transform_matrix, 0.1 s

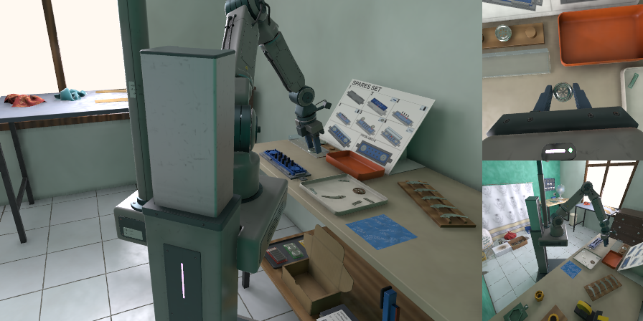R 566 -149 63, 25 -26 -93, -72 -69 0, 41. Base. Camera -671 -270 533, 87 29 -40, 33 -95 2
matrix: 0.642 -0.724 0.254 0.566 -0.675 -0.690 -0.260 -0.149 0.364 -0.005 -0.932 0.063; gripper: 0.041
base: 0.000 0.000 0.000

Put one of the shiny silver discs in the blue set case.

matrix: 0.639 -0.728 0.250 0.514 -0.679 -0.686 -0.261 -0.130 0.361 -0.003 -0.932 0.062; gripper: 0.038
